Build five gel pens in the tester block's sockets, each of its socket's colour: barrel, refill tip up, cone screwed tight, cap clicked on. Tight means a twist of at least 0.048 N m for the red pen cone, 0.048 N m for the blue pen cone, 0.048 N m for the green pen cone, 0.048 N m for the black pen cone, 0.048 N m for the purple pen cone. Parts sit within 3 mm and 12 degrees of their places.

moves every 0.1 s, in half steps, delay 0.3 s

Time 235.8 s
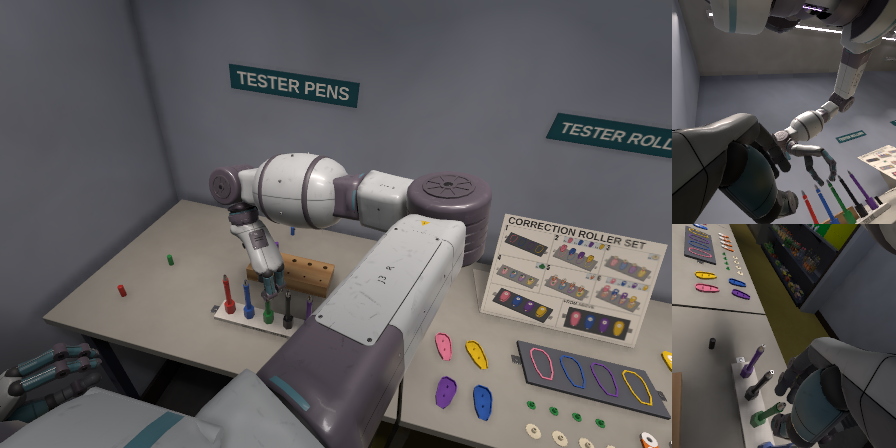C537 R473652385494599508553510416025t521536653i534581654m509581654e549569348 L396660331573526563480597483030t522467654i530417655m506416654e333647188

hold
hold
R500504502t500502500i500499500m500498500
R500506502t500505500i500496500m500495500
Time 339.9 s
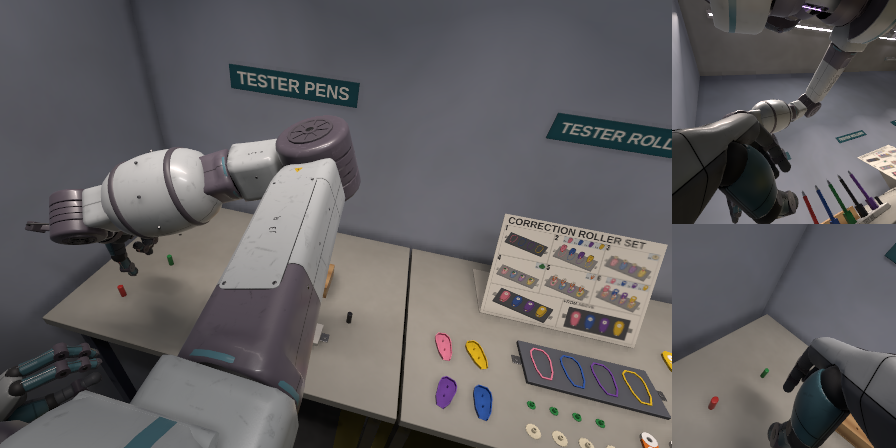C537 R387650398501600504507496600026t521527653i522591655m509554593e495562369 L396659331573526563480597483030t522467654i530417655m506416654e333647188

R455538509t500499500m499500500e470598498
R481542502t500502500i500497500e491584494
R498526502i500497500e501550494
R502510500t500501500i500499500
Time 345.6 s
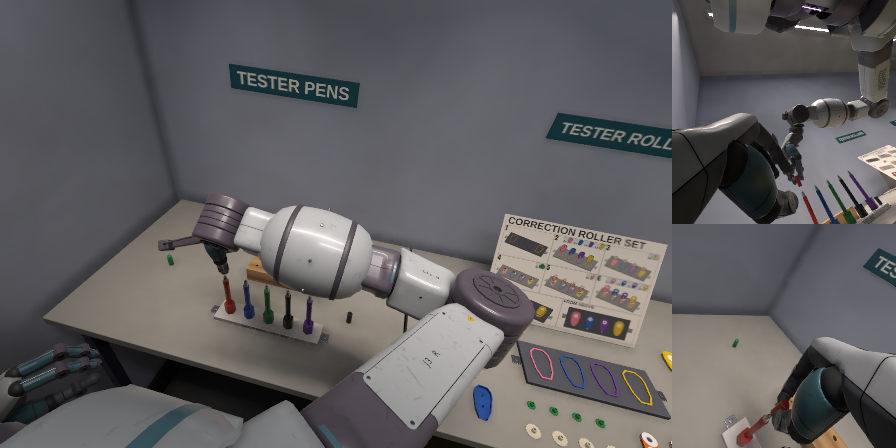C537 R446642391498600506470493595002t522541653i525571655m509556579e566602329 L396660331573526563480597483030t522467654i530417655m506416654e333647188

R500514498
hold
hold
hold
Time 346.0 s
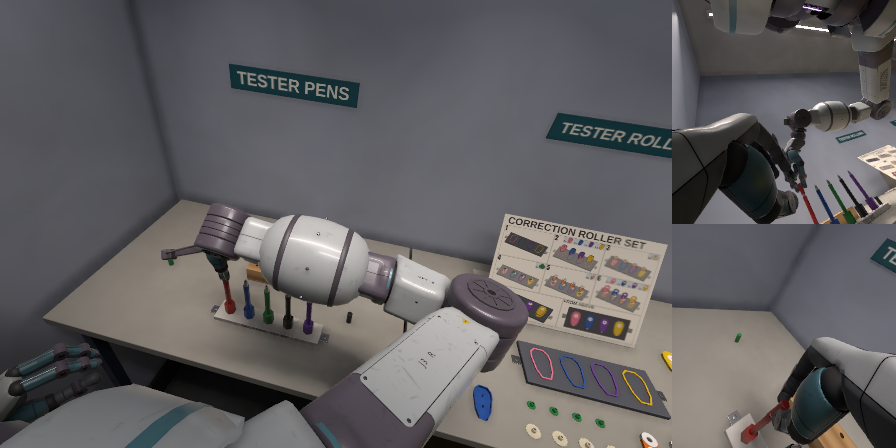C537 R446648391498600506471494595002t522541653i525571655m509556579e566604329 L396659331573526563480597483030t522467654i530417655m506416654e333647188

R500500500t501505499i500496499
Rt500502500i500499500
Rt500499500i501500500
Ri500500499
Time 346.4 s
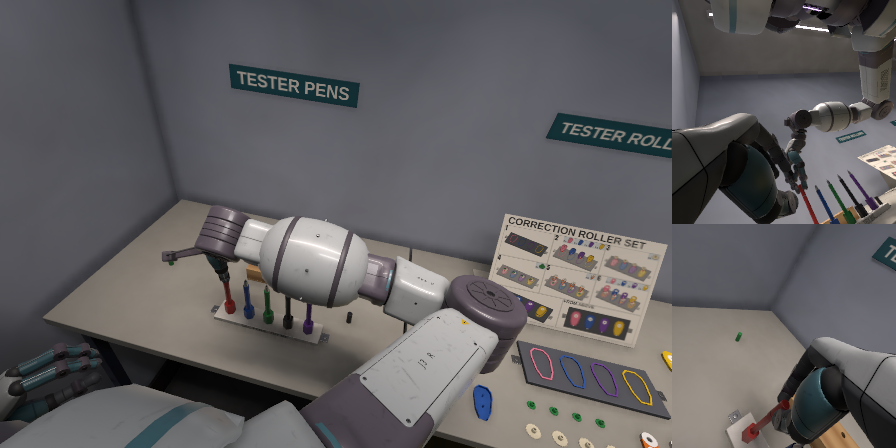C537 R446648391498600506470494595002t522541653i525571655m509556579e566604329 L396660331573526563480597483030t522467654i530417655m506416654e333647188

Rt500499500i500501500
Rt500499500
Rt500497500i499503500
Rt500494500i499508500m500499503
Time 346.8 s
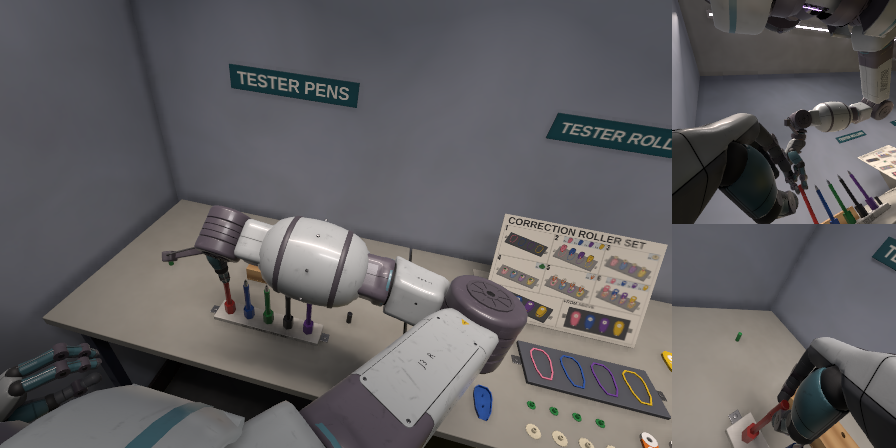C537 R446648391498600506470494595004t521539653i525572655m509556579e566604329 L396660331573526563480597483030t522467654i530417655m506416654e333647188

Rm500497505
Rt500498500m500499509
Rm500501506
Rm500500504
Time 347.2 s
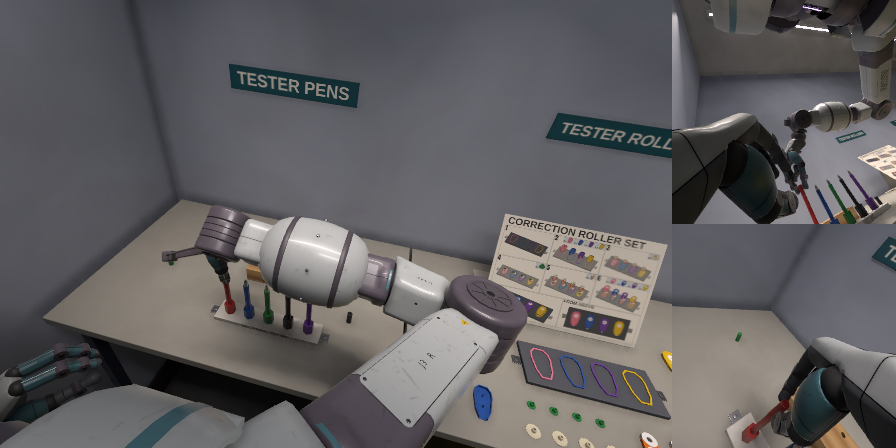C537 R446648391498600506470494595011t521535653i524578655m509555581e566604329 L396660331573526563480597483030t522467654i530417655m506416654e333647188

R500496500m500500503
R500476502m500500503
R497454504500498500500m500500503
R483438511500490500500m500500503
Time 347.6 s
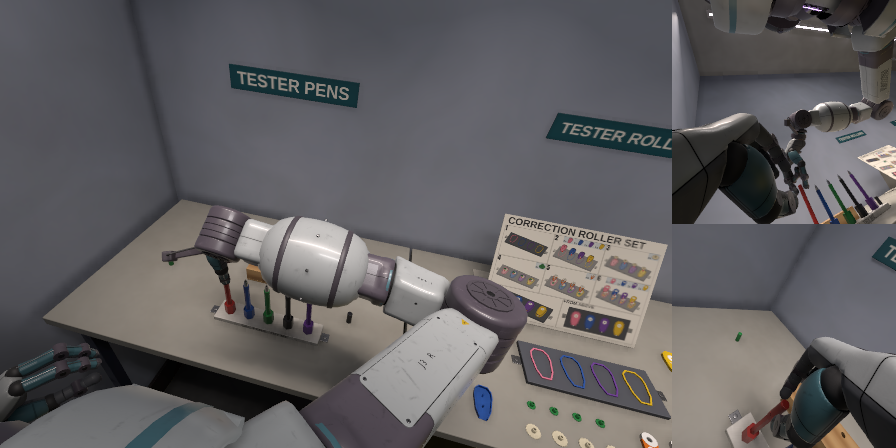C537 R446648391498600506470494595013t521534653i523581655m509554588e566603329 L396660331573526563480597483030t522467654i530417655m506416654e333647188

R469438522500484500500e482458529
R447462540500478500500e465470542
R429494555500472500500e451494549
R420522561500460502500e445512548
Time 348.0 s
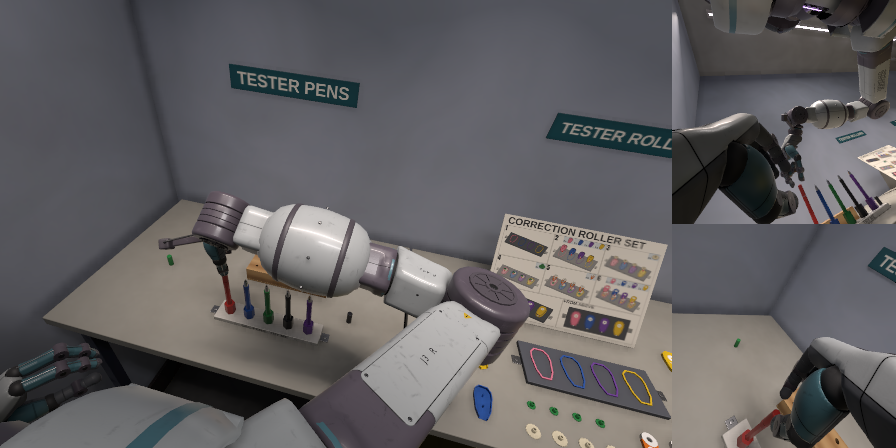C537 R444637393498600506466494594013t521534653i523581655m509554592e564597333 L396659331573526563480597483030t522467654i530417655m506416654e333647188

R418534563502452502500e446516544
R418540563502444502500e440516543
R415540564501440504500e431516545
R415540566501442504500e423516547
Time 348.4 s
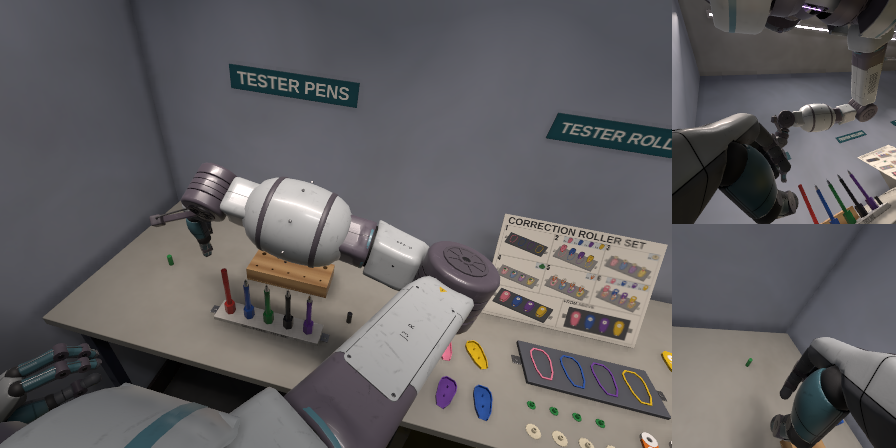C537 R429637405497600505443494582013t521534653i523581655m509554593e552597344 L396660331573526563480597483030t522467654i530417655m506416654e333647188

R415544564501446504500
R413542564502454502500
R416540562502462502500
R425542556502470502500
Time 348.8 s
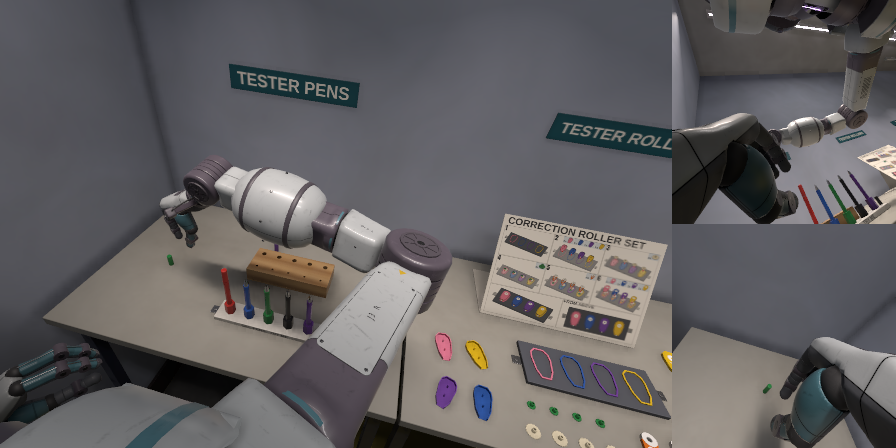C537 R410645418494600503414493551013t521534653i523581655m509554593e534600355 L396660331573526563480597483030t522467654i530417655m506416654e333647188

R440544545502480502500
R464544527502490500500e447522511
R485542511502496500500e477516501
R498524502
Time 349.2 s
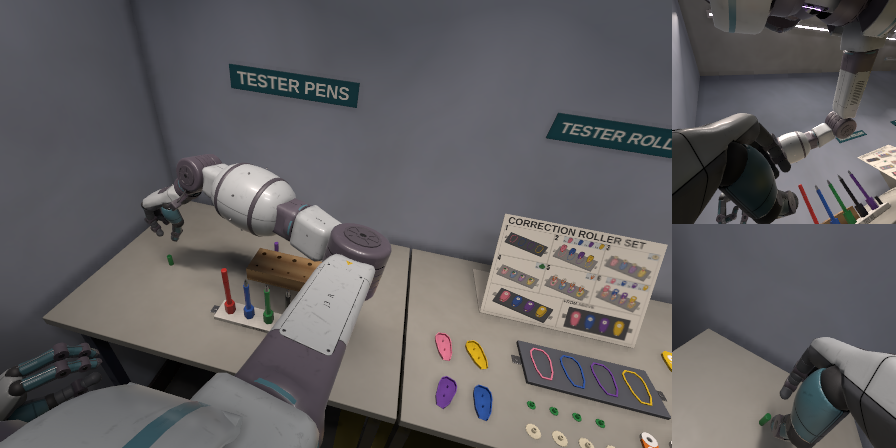C537 R392654432492600501404492526013t521534653i523581655m509554593e512607362 L396660331573526563480597483030t522467654i530417655m506416654e333647188

hold
hold
R500502500
hold
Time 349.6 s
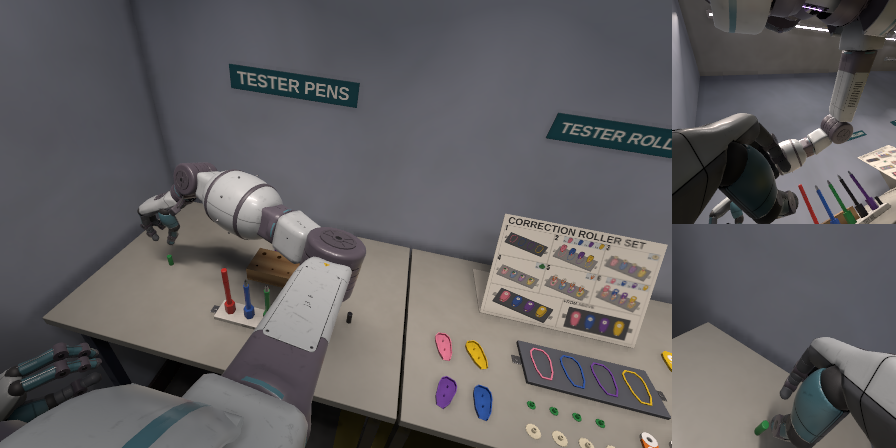C537 R389661434491600501403491522013t521534653i523581655m509554593e509609362 L396659331573526563480597483030t522467654i530417655m506416654e333647188

hold
R502500500
hold
hold
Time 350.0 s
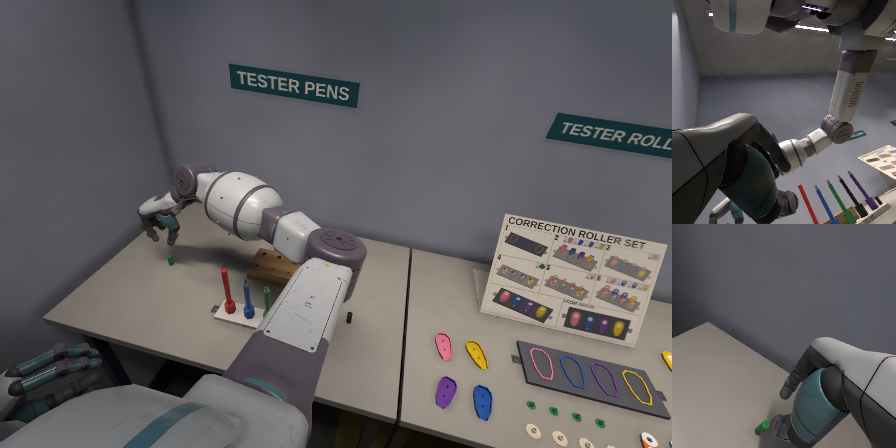C537 R389661434491600502403491522013t521534653i523581655m509554593e509610362 L396660331573526563480597483030t522467654i530417655m506416654e333647188

hold
R499524506
R498550510
R496574507
R497578505e486538491
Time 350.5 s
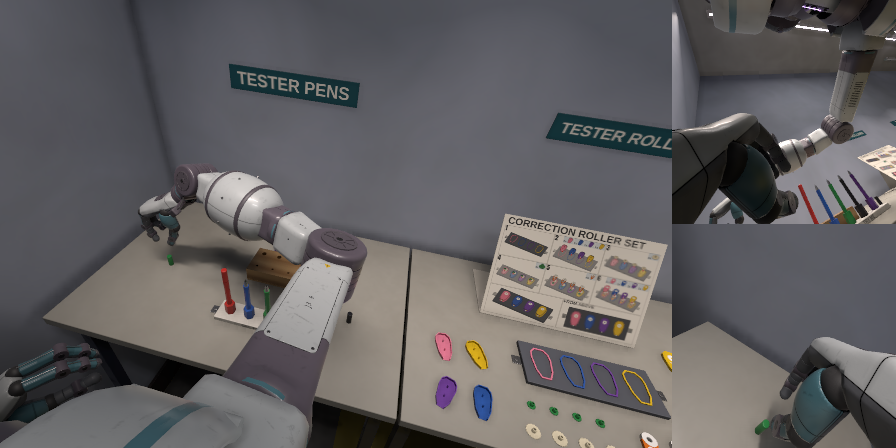C537 R389661434491600502403491522013t521534653i523581655m509554593e508611362 L396659331573526563480597483030t522467654i530417655m506416654e333647188

R498568500e489530494
R500544500
R500520500
hold
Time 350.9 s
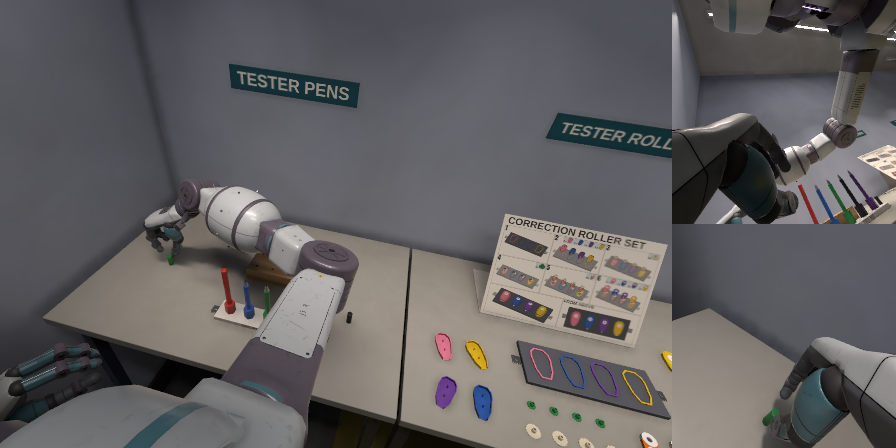C537 R389677436491600501403491522013t521534653i523581655m509554593e505619361 L396660331573526563480597483030t522467654i530417655m506416654e333647188

hold
hold
Rt500501500i500497500
Rt500504500i500494500
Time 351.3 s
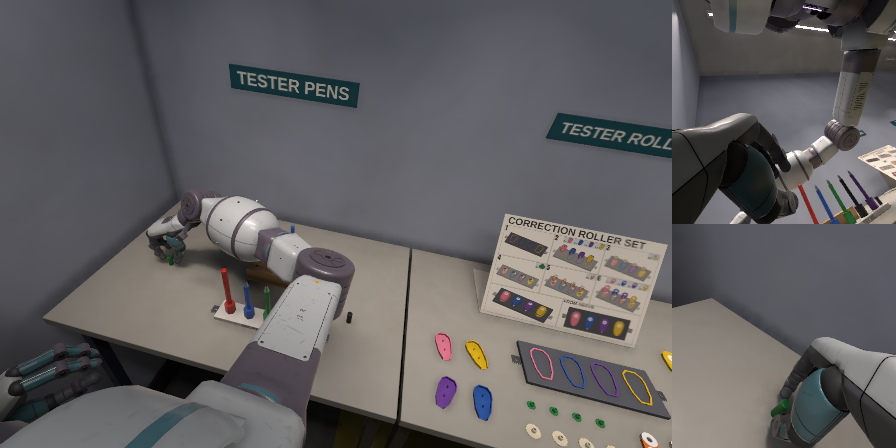C537 R388681436491600502403491522013t521534653i523581655m509554593e504620360 L396660331573526563480597483030t522467654i530417655m506416654e333647188

Rt500504500
Rt500504500i501494500
Rt500504500i501494500
Rt500504500i501494500
Rt500504500i501494500
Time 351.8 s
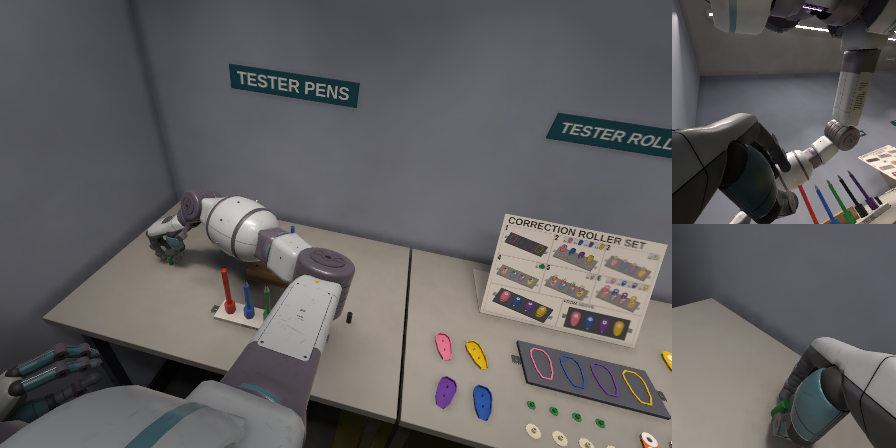C537 R388681436491600502403491523006t521538653i524576655m509554593e504620360 L396660331573526563480597483030t522467654i530417655m506416654e333647188

Rt500502499i500496498
Rt501505498i501493497m500500497
R500502500t501507498m500499496
R500498500t501508498i501494498
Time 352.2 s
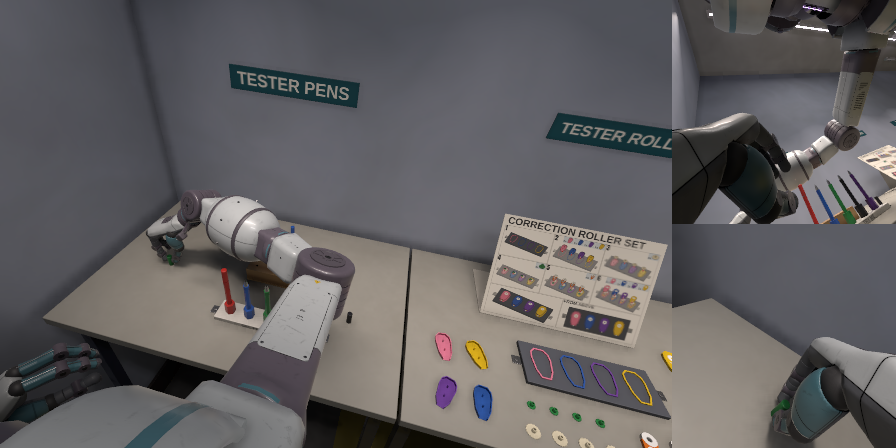C537 R388681436491600502403491523002t521540654i524571656m509554593e505620360 L396660331573526563480597483030t522467654i530417655m506416654e333647188

R500474500m500500496
R507448497m500500496
R525422487500504500500m500500496e544456503
R544412474500510500500m500500496e570450496
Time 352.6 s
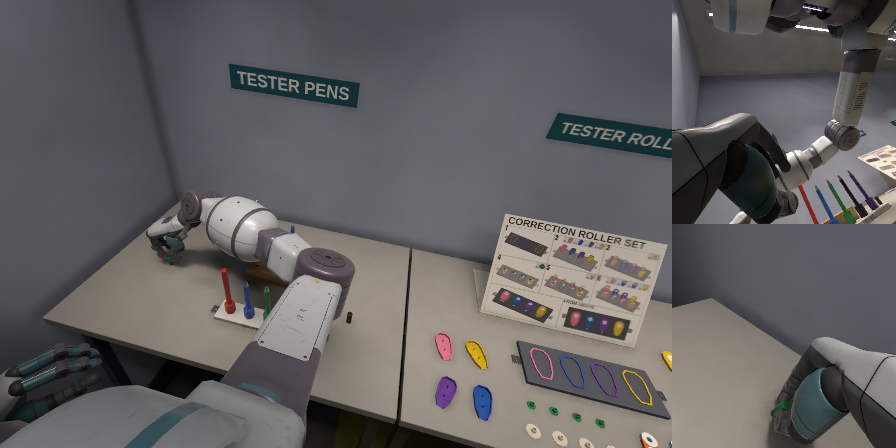C537 R388681436491600501403491523001t521540653i524570655m509553589e505619360 L396660331573526563480597483030t522467654i530417655m506416654e333647188

R570422459500514500500e596456481
R589444447498516500500m500500496e611468466
R597452445498520500500e616472455
R598456443498524502500e613472448
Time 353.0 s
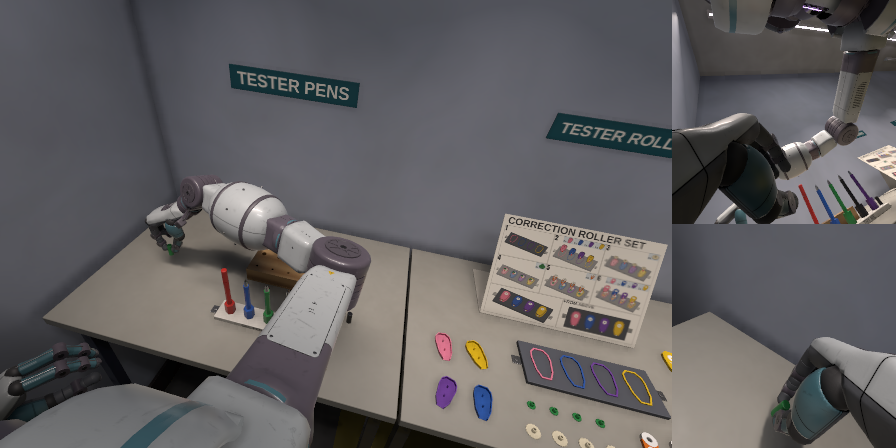C537 R395664432491600503404491527001t521540653i524570655m509554584e520610359 L396660331573526563480597483030t522467654i530417655m506416654e333647188

R598456443500526502500t502507498m500502498e610470441
R598458441498528500500
R598456441498530500500
R598456443498530500500
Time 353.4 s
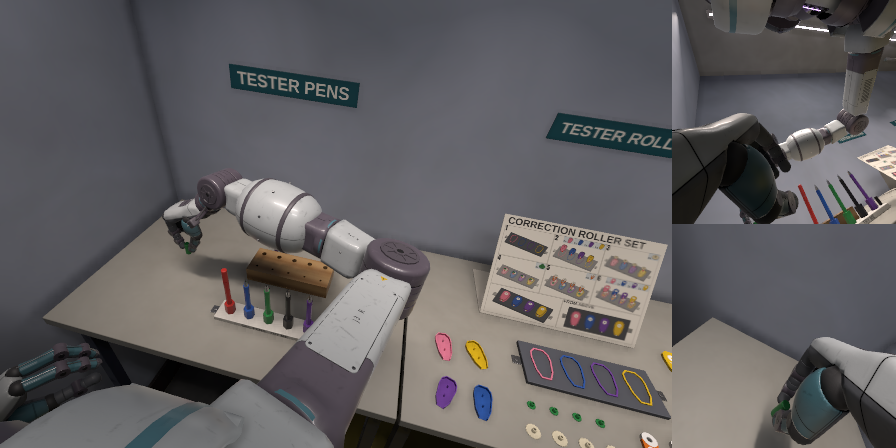C537 R416653419491600504410491543001t521540653i524570655m509554580e545603348 L396660331573526563480597483030t522467654i530417655m506416654e333647188

R600458443498530500500e585472424
R600456443498528500500e580468421
R598456443498524500500e575468415
R598458443498522500500e570470410
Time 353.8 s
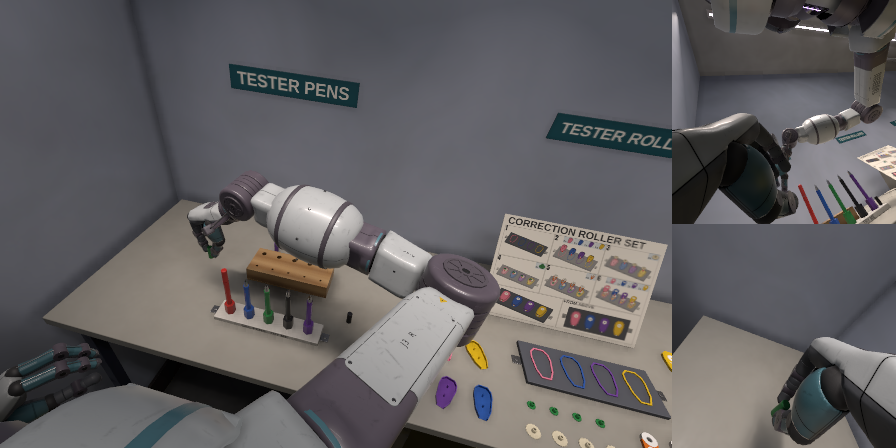C537 R438644406492600506422490562002t521541653i524570655m509555579e565598331 L396660331573526563480597483030t522467654i530417655m506416654e333647188

R598458443498518498500e567470406
R591464445498514498500e558472408
R572492458498510500500e543486421
R551520472498506500500e529498441
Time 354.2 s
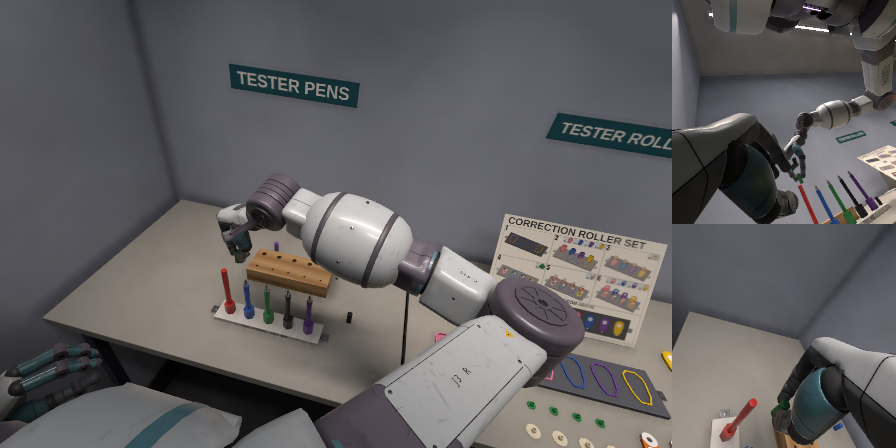C537 R459634394493600507435490575002t521541653i524570655m509555579e581592311 L396660331573526563480597483030t522467654i530417655m506416654e333647188

R528540485e513512466
R509544496
R502530500
R500510502
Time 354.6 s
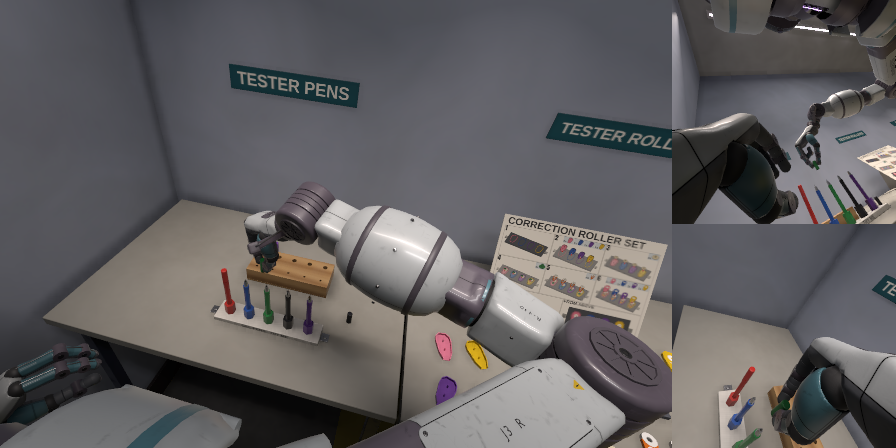C537 R473634385494600507440490579002t521541653i524570655m509555579e588591298 L396659331573526563480597483030t522467654i530417655m506416654e333647188

R500500500
hold
hold
hold
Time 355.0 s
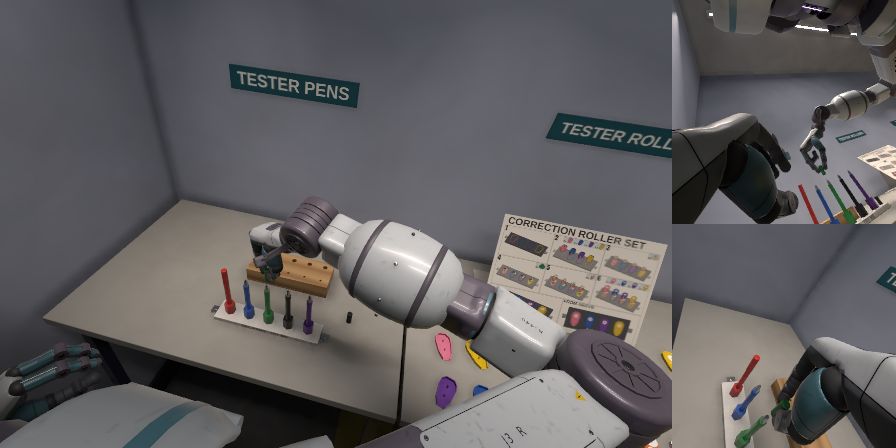C537 R474639385494600507440491579002t521541653i524570655m509555579e588593297 L396660331573526563480597483030t522467654i530417655m506416654e333647188

R495512503498500498500
R491526502497500495500
R494530501
R498526502
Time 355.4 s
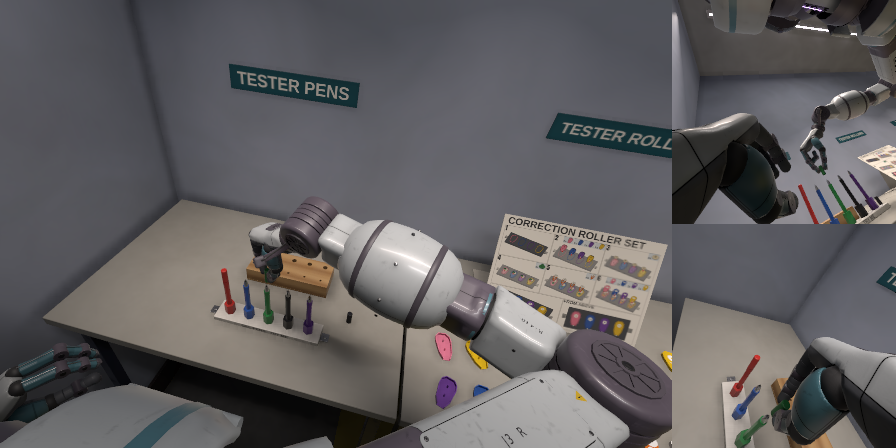C537 R473640385495600507440492579002t521541653i524570655m509555579e588593298 L396659331573526563480597483030t522467654i530417655m506416654e333647188

R500524500
R500522498
R500514498
R500506500
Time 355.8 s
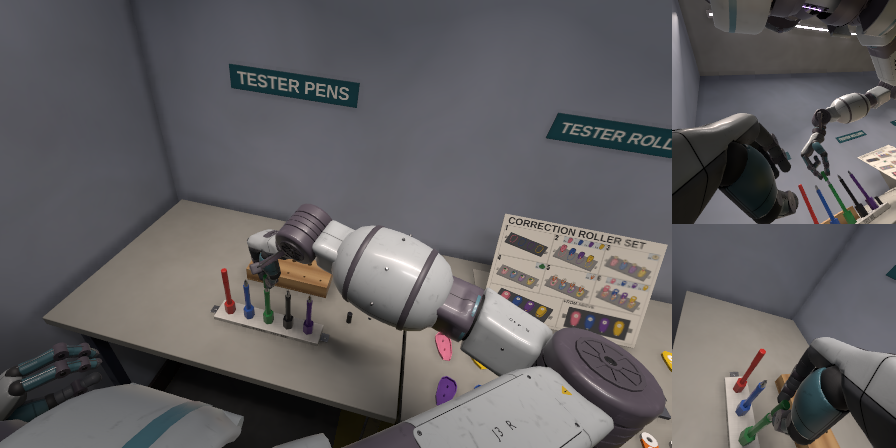C537 R473646385496600505439493579002t521541653i524570655m509555579e586596299 L396660331573526563480597483030t522467654i530417655m506416654e333647188

hold
hold
Rt501505499i500495499
Rt500502500i500498500
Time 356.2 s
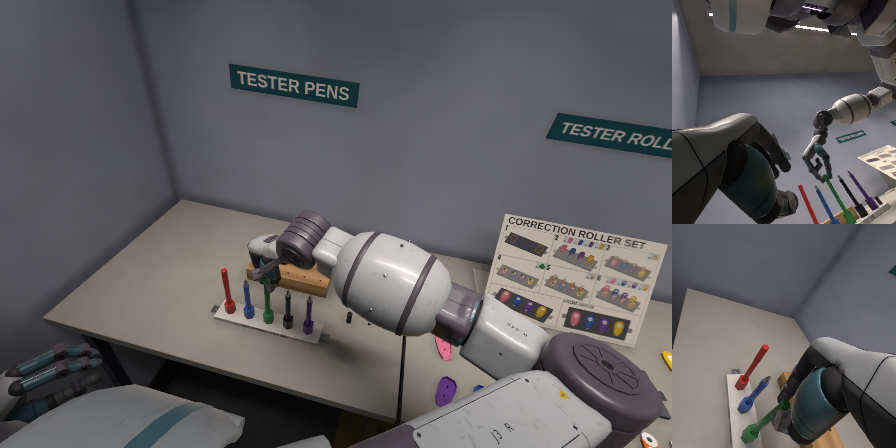C537 R473648385496600506439493579002t521541653i524570655m509555579e586597299 L396660331573526563480597483030t522467654i530417655m506416654e333647188

Rt500499500i500500499
Ri500500499
Rt500499500i500501500
Ri500501500
Rt501497500i500503500
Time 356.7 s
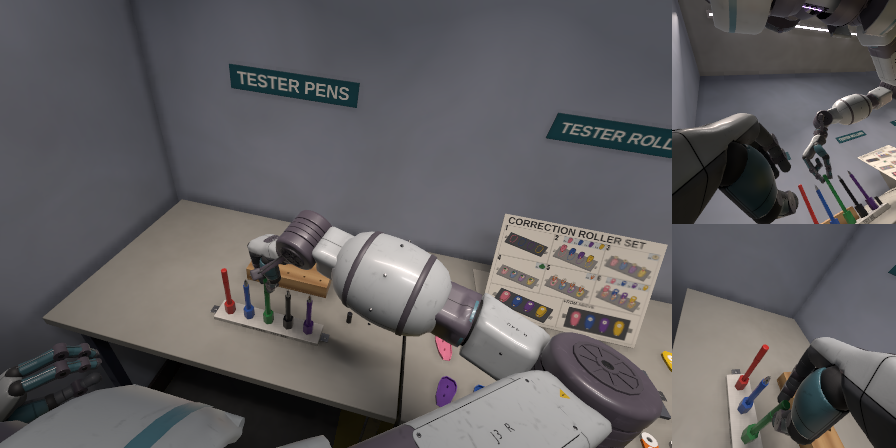C537 R473648385496600506439493579004t521539653i524571655m509555579e586597299 L396660331573526563480597483030t522467654i530417655m506416654e333647188

Rt500494500i499508500m500499503
Ri499509500m500497505
Rt500497500m500499509
Rt501500500m500500505
